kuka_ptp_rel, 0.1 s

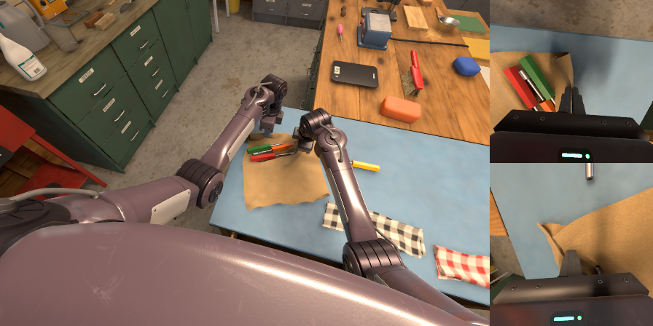R joints 26 1 -24 77 -15 -80 -51, 620 -68 903, 37 0 -93, -93 1 -37, 0. L joints 40 -10 -9 54 -13 -95 -63, 625 68 912, 0 -1 -100, 100 0 0, 2. Torso joints 821. Base. Camera 122 18 1517, 50 14 -86, 27 -96 0

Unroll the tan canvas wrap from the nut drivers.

R: PTP_REL {A1 -0.24, A2 -0.34, A3 0.58, A4 0.94, A5 -0.43, A6 -1.45, A7 -0.13}
L: PTP_REL {A1 -0.05, A2 0.00, A3 -0.01, A4 0.08, A5 -0.01, A6 -0.03, A7 0.01}
L: GRIP(4.7)
